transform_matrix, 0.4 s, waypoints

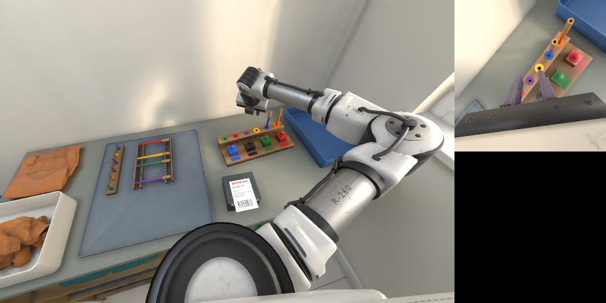R 825 -159 1000, 46 -22 -86, -43 -90 0, 30. Base. Camera 245 -6 1464, 62 -5 -78, -7 -100 0
matrix: 0.776 -0.430 0.462 0.825 -0.372 -0.903 -0.216 -0.159 0.510 -0.005 -0.860 1.000; gripper: 0.030
base: 0.000 0.000 0.000

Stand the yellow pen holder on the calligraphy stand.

matrix: 0.743 -0.659 0.119 0.798 -0.652 -0.752 -0.095 -0.037 0.152 -0.007 -0.988 0.991
